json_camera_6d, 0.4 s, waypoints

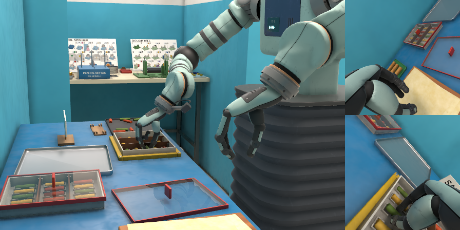R -73 91 1166, -2 98 22, -97 4 -23, 2, tips 13 28 104, 13 49 106, 6 37 61. L 114 60 675, -2 98 22, 100 0 10, 22, tips 13 -22 105, 17 -56 106, 3 -57 105. Base. Camera 1166, 2 -98 -22
{"right": {"position": [-0.073, 0.091, 1.166], "rotation": [0.236, 0.215, -0.948, -0.972, 0.036, -0.234], "gripper": 0.002, "thumb": [0.013, 0.028, 0.104], "index": [0.013, 0.049, 0.106], "middle": [0.006, 0.037, 0.061]}, "left": {"position": [0.114, 0.060, 0.675], "rotation": [-0.093, -0.221, 0.971, 0.995, -0.001, 0.095], "gripper": 0.022, "thumb": [0.013, -0.022, 0.105], "index": [0.017, -0.056, 0.106], "middle": [0.003, -0.057, 0.105]}, "base": [0.000, 0.000, 0.000]}

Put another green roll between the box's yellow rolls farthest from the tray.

{"right": {"position": [-0.074, 0.095, 1.167], "rotation": [0.236, 0.215, -0.948, -0.972, 0.036, -0.234], "gripper": 0.001, "thumb": [0.013, 0.028, 0.105], "index": [0.013, 0.048, 0.106], "middle": [0.006, 0.037, 0.062]}, "left": {"position": [0.114, 0.060, 0.675], "rotation": [-0.093, -0.221, 0.971, 0.995, -0.001, 0.095], "gripper": 0.022, "thumb": [0.013, -0.022, 0.105], "index": [0.017, -0.056, 0.106], "middle": [0.003, -0.057, 0.105]}, "base": [0.000, 0.000, 0.000]}
